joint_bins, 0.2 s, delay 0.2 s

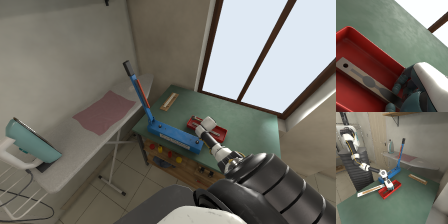R joints 6 31 57 -3 -47 67, 380 -592 2, -1 0 -100, 43 -90 -1, 8, tips 18 30 106, 18 63 108, 6 44 65, -10 42 57, -22 41 52. Torso joints 449. Base. Head -33 46. Camera 58 -49 792, 58 -37 -72, -54 -84 0

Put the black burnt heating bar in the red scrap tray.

121 135 148 135 114 128 46 128 128 128 128 128 128 128 128 129 128 128 129 128 128 129 128 128 128 128 128 128
